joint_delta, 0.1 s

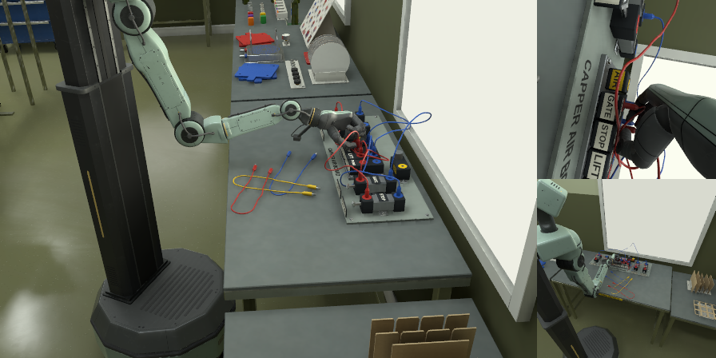R joints -31 12 91 -23 -34 -44, 706 284 69, 83 -31 -47, 40 91 10, 6, tips 23 39 128, 24 75 130, 8 52 90, -13 49 79. Torso joints 635. Base. Camera 1141 -1300 906, -38 77 -51, 91 42 -4

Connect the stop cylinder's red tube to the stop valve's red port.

R499501500498496497502t501498500i500500500m500501501r500500501 B500500500
